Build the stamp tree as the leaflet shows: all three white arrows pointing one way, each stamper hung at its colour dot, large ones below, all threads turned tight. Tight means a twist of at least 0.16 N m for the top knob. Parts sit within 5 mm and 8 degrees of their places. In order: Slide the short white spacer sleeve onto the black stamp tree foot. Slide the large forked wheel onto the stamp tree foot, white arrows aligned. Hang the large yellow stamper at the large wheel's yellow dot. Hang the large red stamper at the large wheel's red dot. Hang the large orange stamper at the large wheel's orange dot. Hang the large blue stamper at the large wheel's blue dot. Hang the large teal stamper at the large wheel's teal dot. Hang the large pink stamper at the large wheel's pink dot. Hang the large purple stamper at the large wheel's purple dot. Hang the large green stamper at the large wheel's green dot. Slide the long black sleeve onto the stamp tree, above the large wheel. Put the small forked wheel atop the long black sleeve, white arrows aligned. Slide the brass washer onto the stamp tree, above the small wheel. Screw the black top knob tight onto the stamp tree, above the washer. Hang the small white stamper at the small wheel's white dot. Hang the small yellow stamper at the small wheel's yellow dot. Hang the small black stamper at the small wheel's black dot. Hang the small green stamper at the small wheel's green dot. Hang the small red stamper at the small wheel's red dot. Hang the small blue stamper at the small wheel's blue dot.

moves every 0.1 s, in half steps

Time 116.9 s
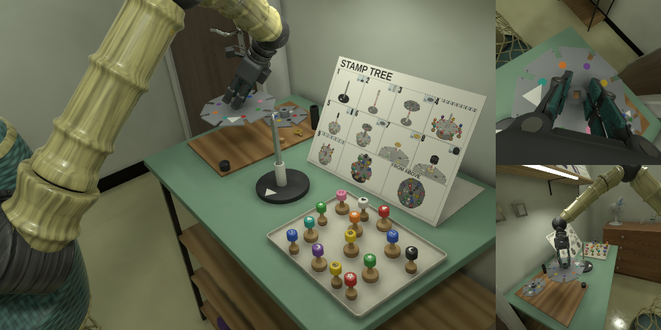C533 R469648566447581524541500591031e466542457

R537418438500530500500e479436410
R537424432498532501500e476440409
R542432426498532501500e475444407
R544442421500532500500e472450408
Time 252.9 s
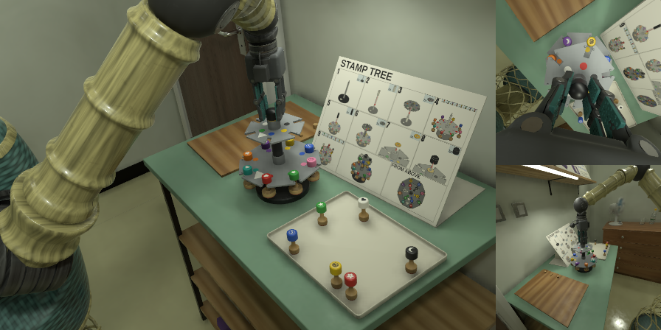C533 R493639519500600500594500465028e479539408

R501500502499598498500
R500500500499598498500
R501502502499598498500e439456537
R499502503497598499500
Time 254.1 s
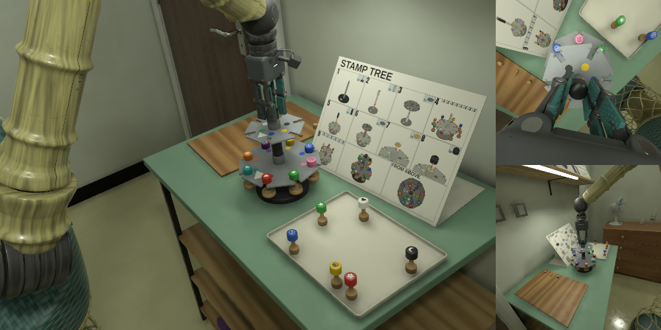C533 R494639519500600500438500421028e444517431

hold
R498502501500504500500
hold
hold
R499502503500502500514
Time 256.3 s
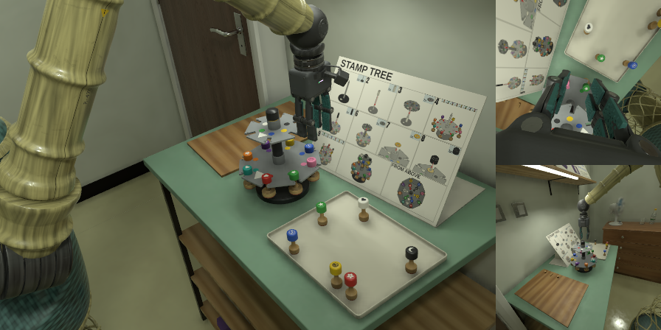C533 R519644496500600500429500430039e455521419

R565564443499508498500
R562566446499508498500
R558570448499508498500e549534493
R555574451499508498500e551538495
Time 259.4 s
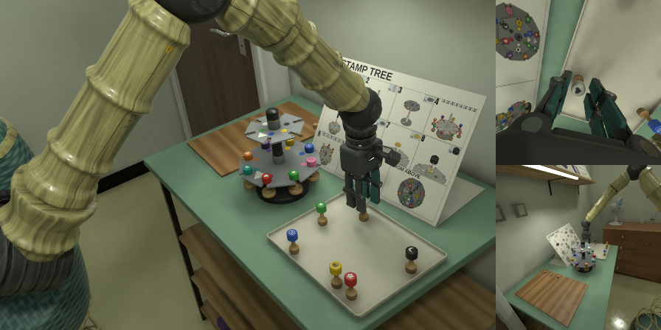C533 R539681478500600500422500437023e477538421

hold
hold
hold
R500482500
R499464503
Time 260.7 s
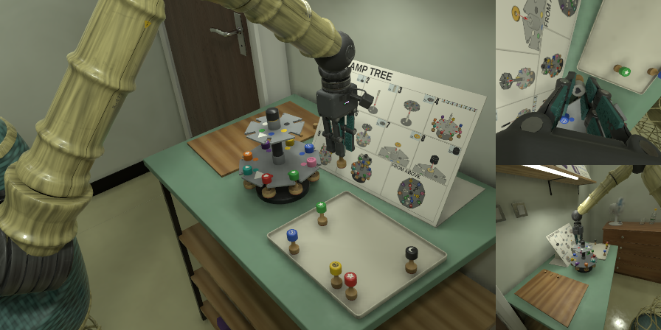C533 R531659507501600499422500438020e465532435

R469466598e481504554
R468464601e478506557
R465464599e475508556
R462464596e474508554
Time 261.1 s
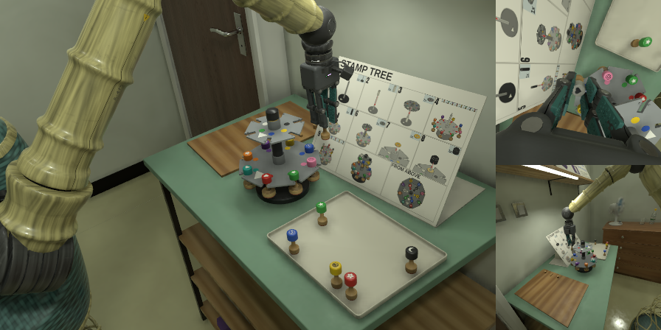C533 R524651529501600499422500438020e460533448

R451466589
R439466579
R418468557
R403474532e446470509
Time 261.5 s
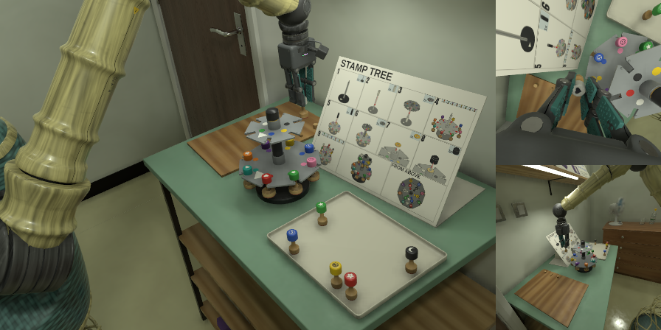C533 R511644546501600499422500438020e450532458

R395484503e445462490
R396492477e443458476
R401500461e444458467
R409504452e449460465
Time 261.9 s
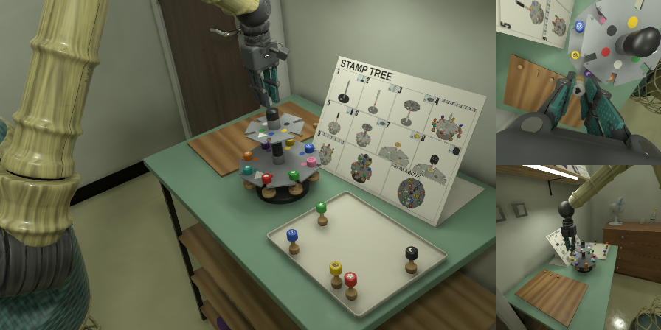C533 R488642543501600500422501438020e437522454

R433508454e464470470
R461510461e481482477
R487510475e498494484
R504504486
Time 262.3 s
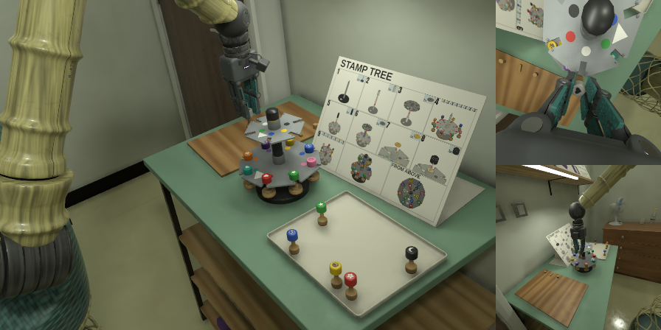C533 R478644535501600500422501438020e432518448

R506500494
hold
hold
R500500500
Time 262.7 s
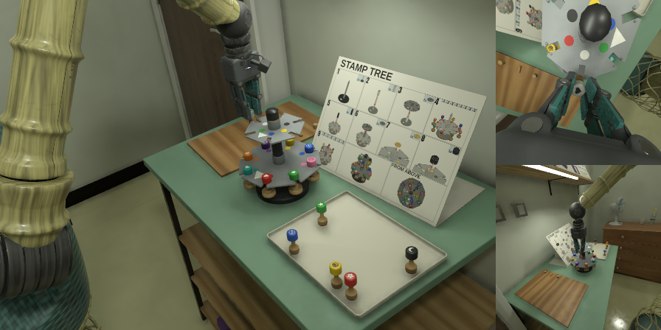C533 R479644534501600500422500438020e432518448

hold
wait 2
R506500494
R514500485499500498500
R520500480
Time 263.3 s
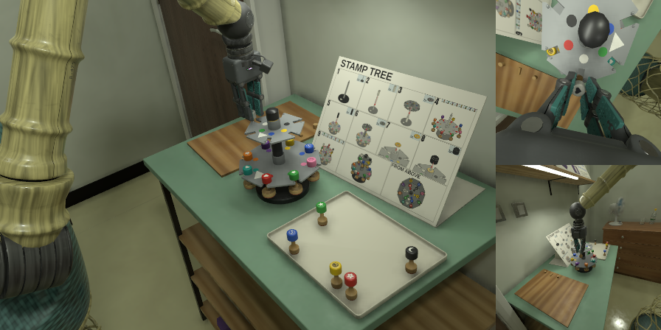C533 R480644533501600499422500438020e433518447

R522498477
R519500481
R512502487
R506506494
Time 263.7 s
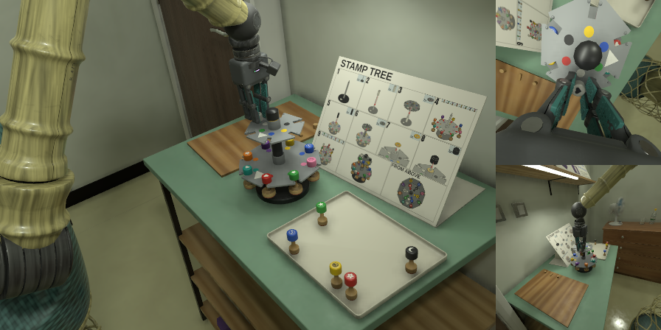C533 R484644529501600500422501438020e434517445

R502508499499500498511
hold
R498502501500500500500
hold
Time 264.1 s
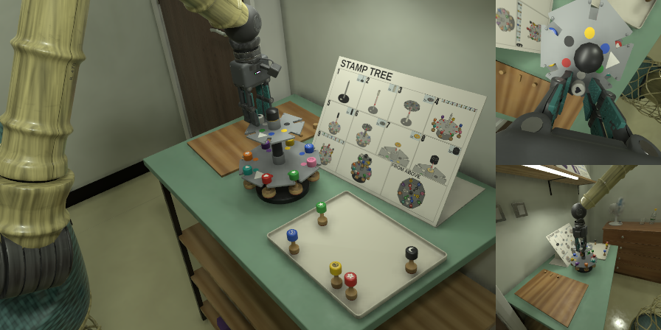C533 R485646528502600499422501438031e434518445

hold
hold
R498482501
R499464498
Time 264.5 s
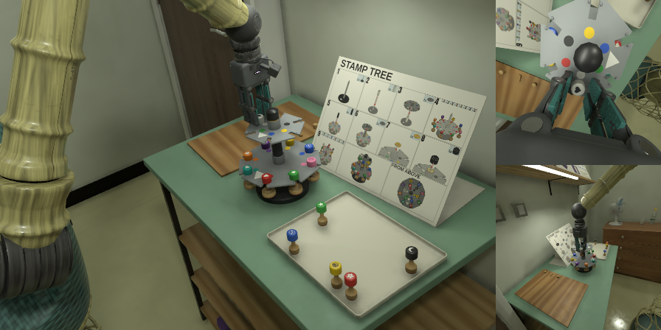C533 R485644529502600499422501438031e434517445

R503450490e495486468
R510442480
R523444456
R531454432500500500509
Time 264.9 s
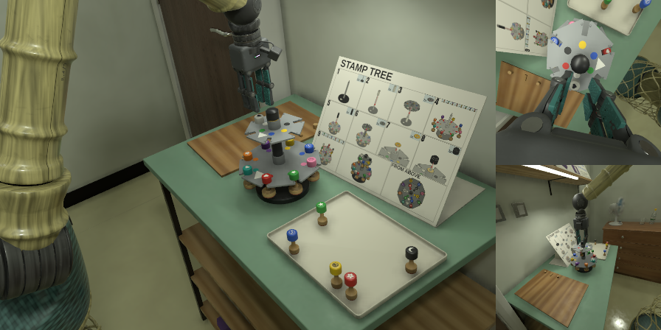C533 R487633523502600500422501438031e432514436

R534476411e509486425
R537498402
R537518402
R532532404
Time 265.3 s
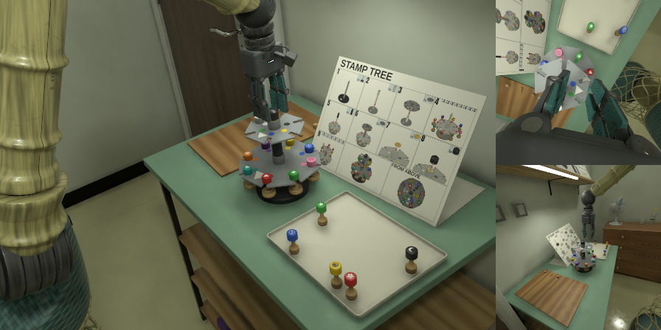C533 R494632503501600500422501438040e434511420

R530540405498500501500e524502443
R530544406
R532546406
R529546409
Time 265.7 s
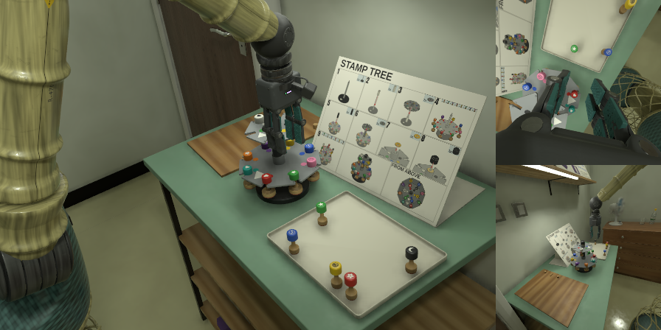C533 R501641481501600500422501438040e439512407

R527546410e525510451
R529548407500500500500
R530548406
R530546406
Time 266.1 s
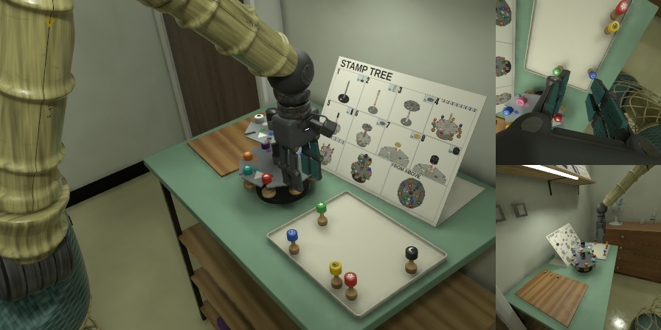C533 R507652461500600501422501437040e445514396

R529544409e523514458
R529546409e526518455
R530548406e526520459
R528550412e526520465
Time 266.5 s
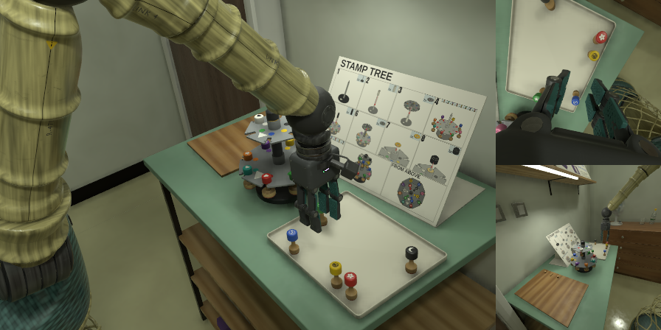C533 R513663440500600501422501437040e450519385

R522548431e528520477
R516546450
R510536473
R502522493498500501500
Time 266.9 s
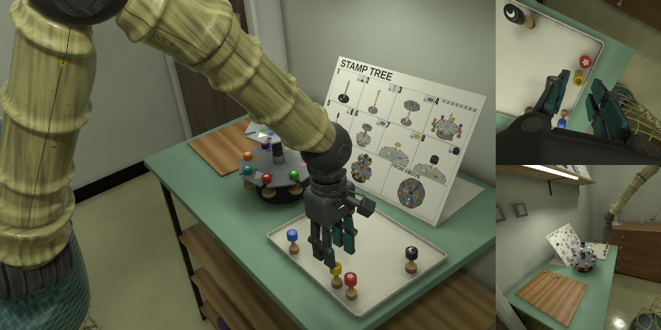C533 R517673429500600501422500437040e456522381

R498508501
hold
hold
hold
hold
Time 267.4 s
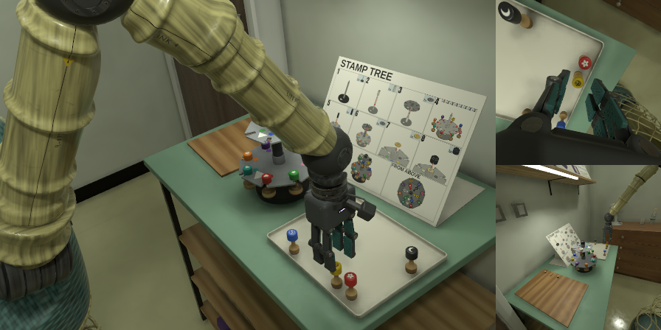C533 R517674429500600500422500437040e457523382

R500508500
R500520500
R501530502
R501532502
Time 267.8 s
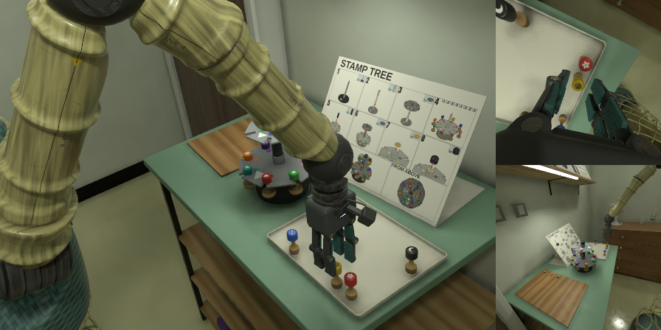C533 R517678429500600500422500437040e460524384

R498524501
R498512501e509506501
R498504501e503504497
Re499502498
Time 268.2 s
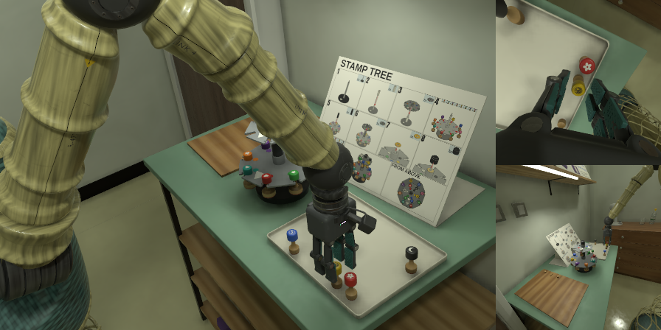C533 R517681429500600500422500437040e462526386

hold
R500498500500500500460
hold
hold
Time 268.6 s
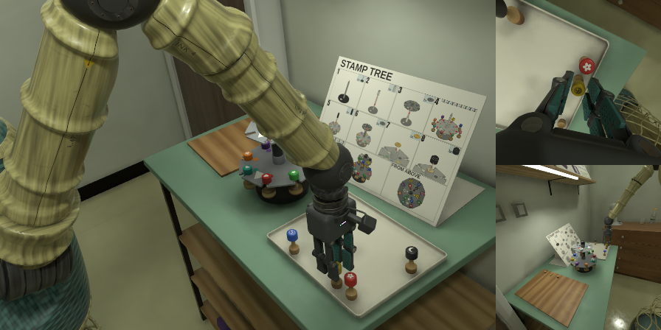C533 R517681429500600500422500437021e462526385

hold
hold
hold
R498484501
R499466503
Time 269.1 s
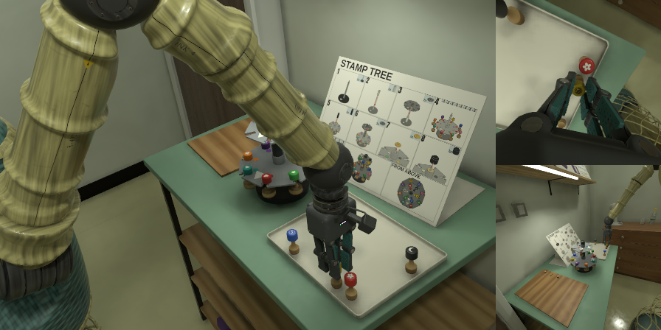C533 R517680429500600500422500437020e461525385

R498444513
R496434531e465478491
R494440560e475480513
R491454584e486486539
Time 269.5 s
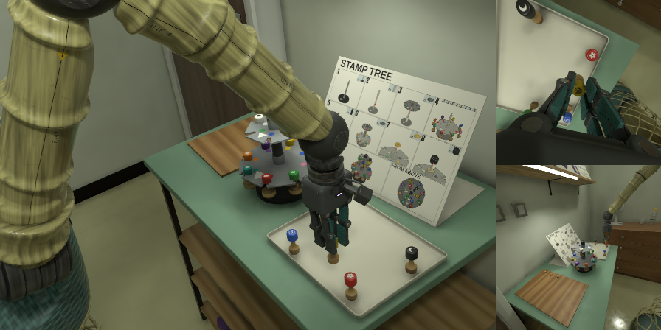C533 R516667436500600500422500437020e454521385

R492462598e492490549
R491462601e495492551
R490460599e495492551
R489462600e496494548
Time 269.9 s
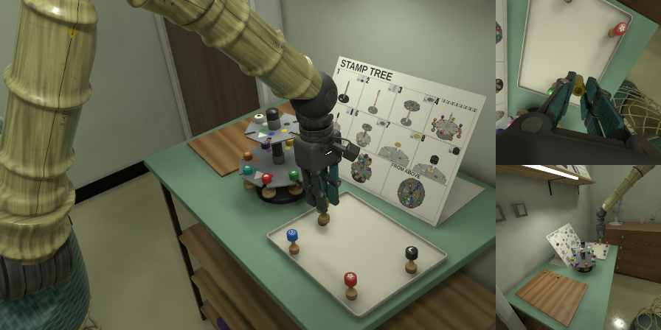C533 R515659457500600499422500437020e452518397

R491464601e495498551
R491462601e495498553
R490462599e495500553
R490462599e494500555
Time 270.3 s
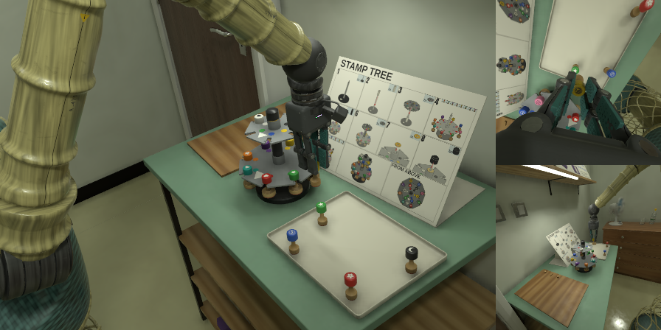C533 R513650479500600499422500437020e451518410

R488466598e494504555
R488468593e493504553
R486482575e497504546
R485494554e497504535
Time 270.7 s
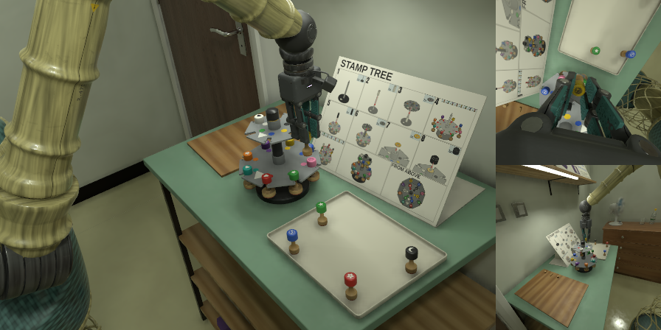C533 R511644499500600499422500438020e450518422

R486500533e497502520
R488500515
R493498505
hold
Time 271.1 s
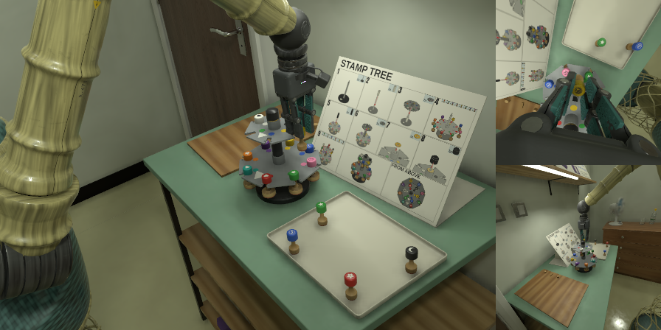C533 R509644504500600500422500437020e449519425

hold
hold
hold
R492500507
R486500514
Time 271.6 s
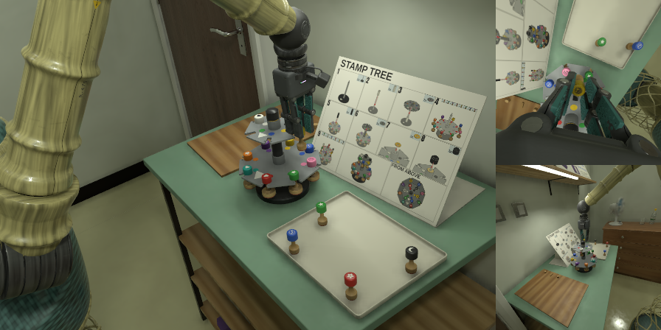C533 R508644504500600500422500437020e449519425

R480498520
R476498523
R480500520
R486502514
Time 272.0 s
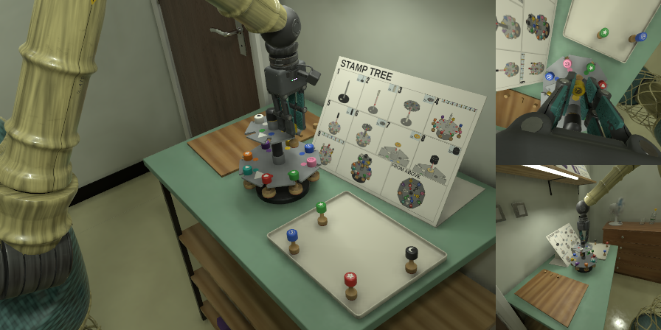C533 R504644509500600500422500437020e446518429

R494506506
R498508501500500500511
R500506500
hold
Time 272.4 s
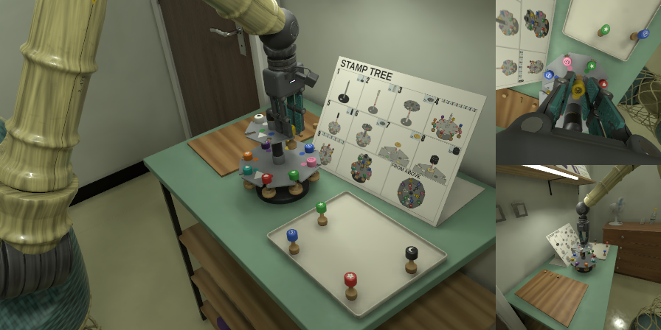C533 R503646509500600500422500437031e446518430

hold
hold
hold
R498484501e502498487
R500468500500500500509e497494480
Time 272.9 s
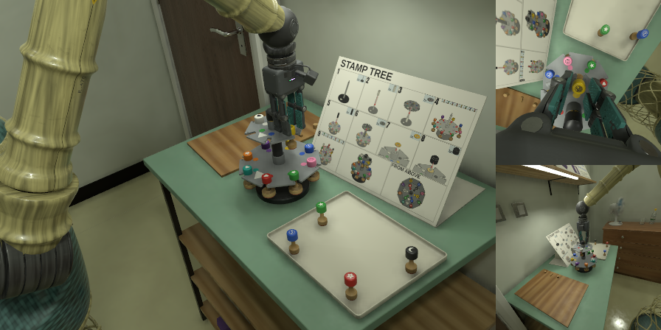C533 R503643509500600500422500438031e446518429

R504464492e493492479
R509472484e495492479
R525494468
R537514449
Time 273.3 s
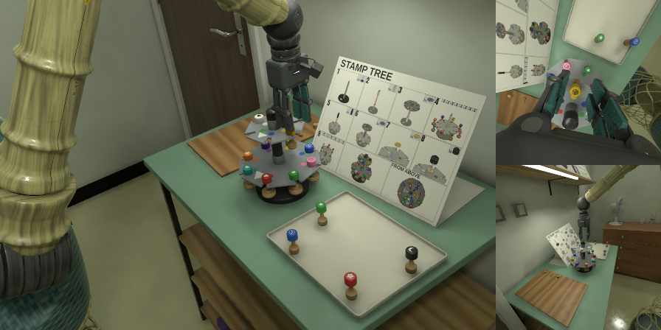C533 R507640504500600500422500437040e446517424

R548526432
R555530423e536512451
R557532420e540514450
R558534418e535514454
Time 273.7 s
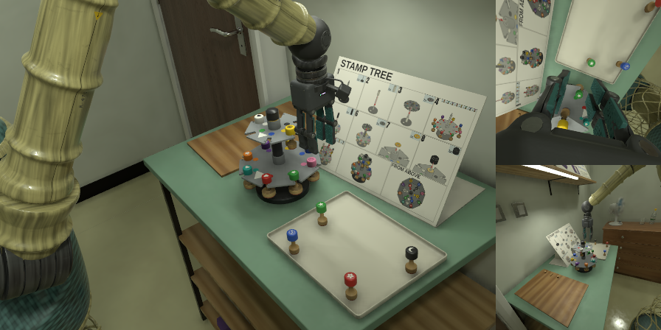C533 R519647487500600500422500437040e453519415

R556532419e533516456
R557532420e531518457
R557532420e531518457
R558532418e531520457
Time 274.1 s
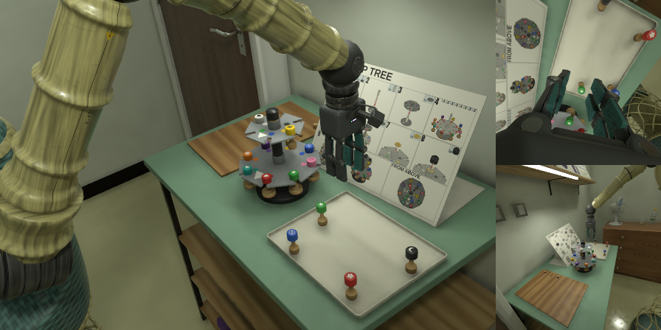C533 R531654469499600500422500437040e461524404

R556532419e531522457
R557532420e531524457
R559532420e530524460
R557532420e530526460
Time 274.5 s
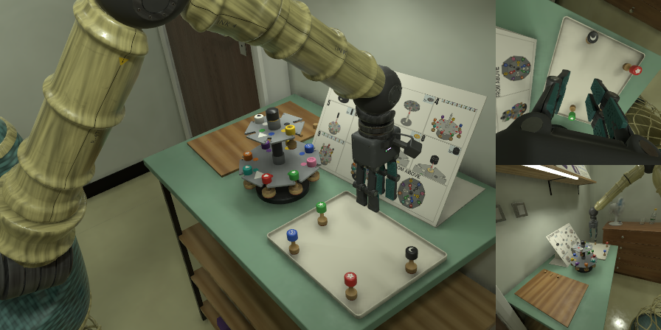C533 R544661451499600500422500437040e468529394

R555534423e530530460
R554536426e531530461
R542540438e529528473
R530538458e524524485
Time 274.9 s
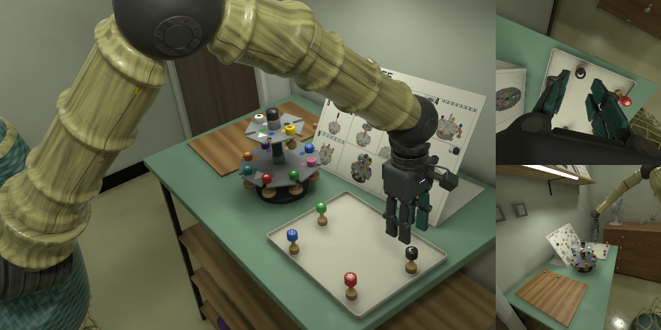C533 R554670435499600500422500437040e475536385

R514530480
R505518496
R498506501
R498500501
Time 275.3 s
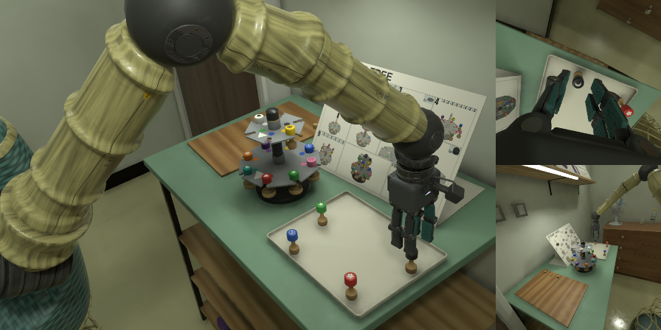C533 R555674434500600500422500437040e478539385

hold
hold
hold
R498508501
R498520501
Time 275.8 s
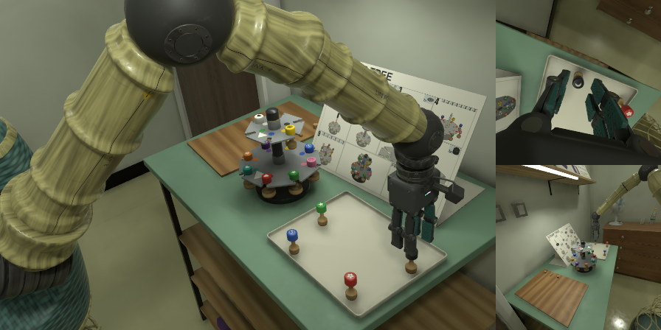C533 R555674434500600500422500437040e478539385

R498530501
R498532501
R498522501
R498512501
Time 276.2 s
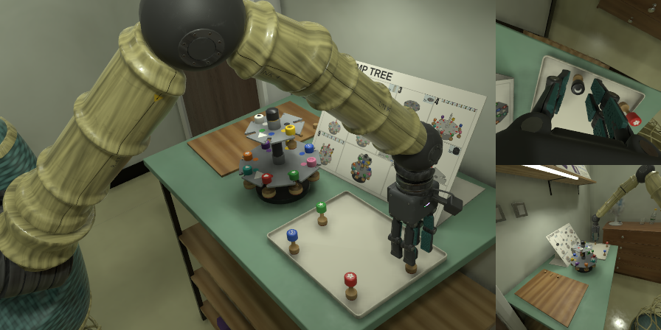C533 R555681434500600500422500437040e481541387

hold
hold
R500500500500500500460
hold
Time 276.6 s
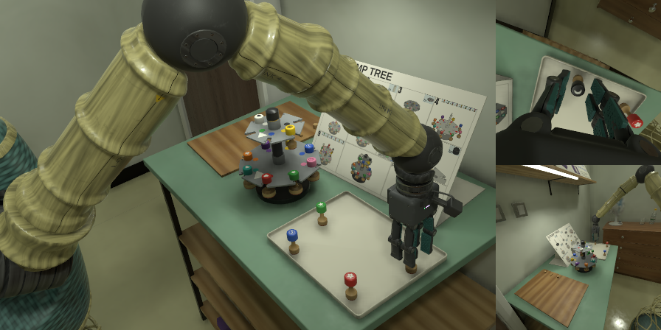C533 R555681434500600500422500437037e481542387

hold
hold
hold
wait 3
R498482501e492494490
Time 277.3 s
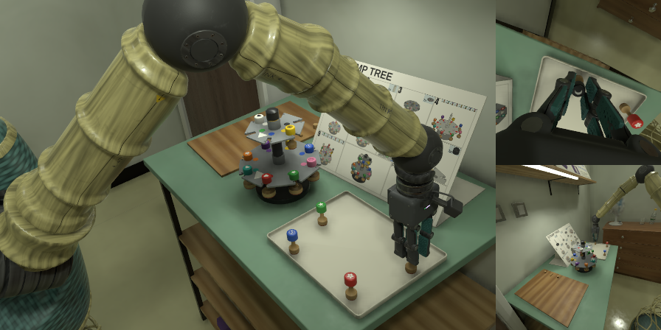C533 R555682434500600500422500437020e481542387

R497464503e485486486
R492446513500496500500e476478492
R485438531500492500500e473474501
R476446559500486500500e478476516
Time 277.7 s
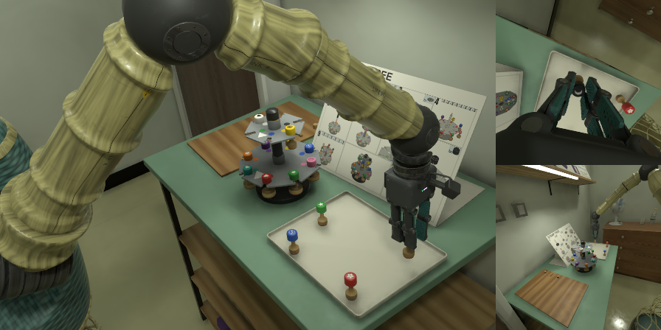C533 R554671437500600500424500435020e476537386

R467462580500480500500e485482531
R461470592500476500500e490486538
R458470596500474500500e492490537
R459470595500474500500e493492539
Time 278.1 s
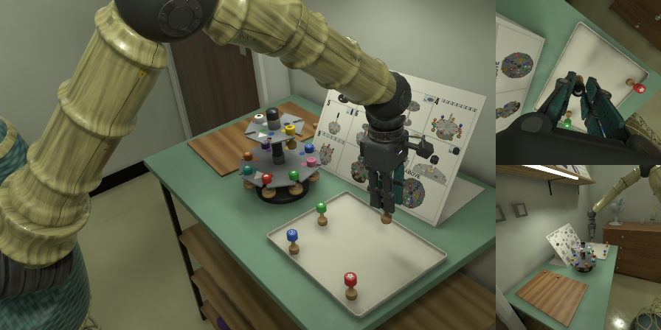C533 R546663456500600499436500423020e473533394

R460470597501474502500e494494538
R460470597501474502500e495494540
R459472595502476499500e495494540
R459472595502476499500e496496542
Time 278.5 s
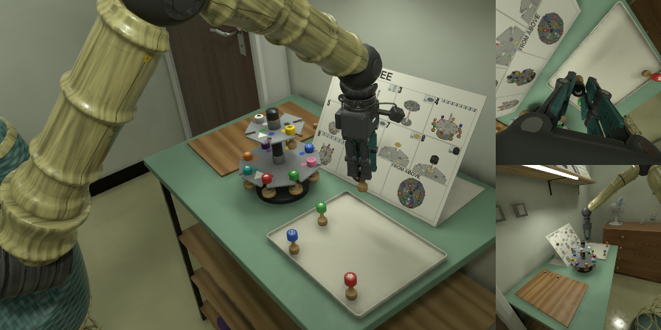C533 R538657477501600499453500412020e472532404

R459470595501476502500e496500544
R459470595501474502500e495502546
R459472595500474500500e495502546
R459472595500476500500
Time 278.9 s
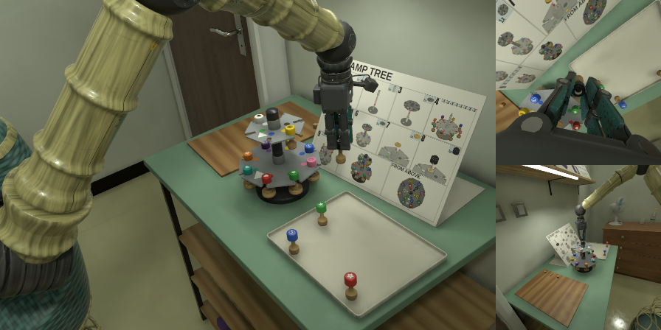C533 R529651498500600499471499404020e471532414

R460470597503476501500
R459474593503476501500
R458476585500476500500e495506546
R459486565500482500500e497506535
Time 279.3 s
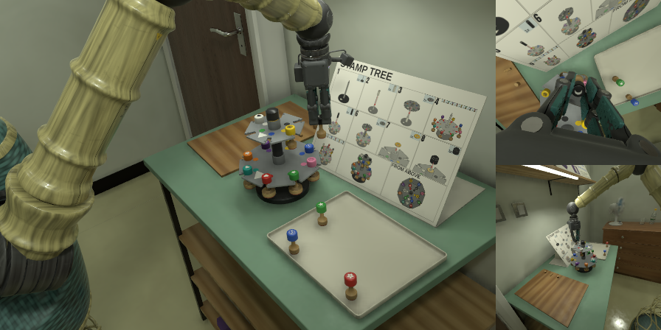C533 R521645519500600499489499401020e469533426

R464496542502488499500
R474500518
R482500502
R491500499501500502500
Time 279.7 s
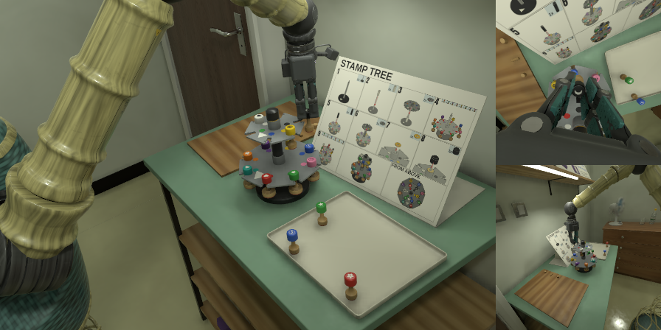C533 R515644525501600499494499400020e468532429

R497500499
hold
hold
hold
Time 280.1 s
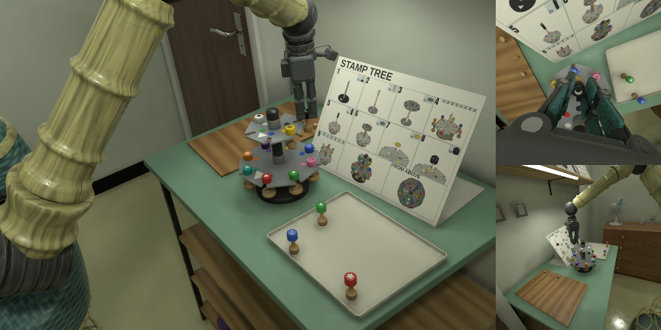C533 R514645524500600499494499400020e468532429

R490498497
R481498494
R472498493
R469498492
